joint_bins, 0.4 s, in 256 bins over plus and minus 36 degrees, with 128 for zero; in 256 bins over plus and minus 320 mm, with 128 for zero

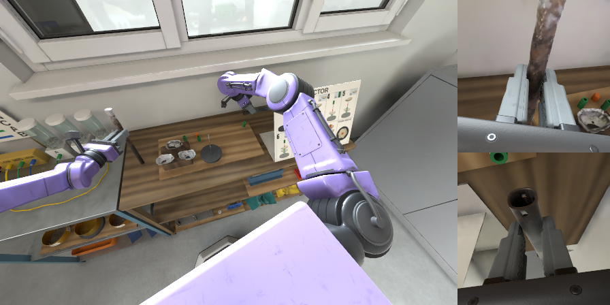R joints 108 21 25 49 -42 -95 146, 627 -459 106, -13 -60 -79, 98 -21 0, 21. L joints 123 32 25 99 128 -40 15, 670 127 187, 77 -62 -17, -62 -78 6, 17. Torso joints 634. Camera 114 -36 620, 51 -29 -81, -49 -87 0

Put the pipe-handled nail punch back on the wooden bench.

105 137 123 100 122 148 101 0 149 111 121 123 112 204 144 19 128
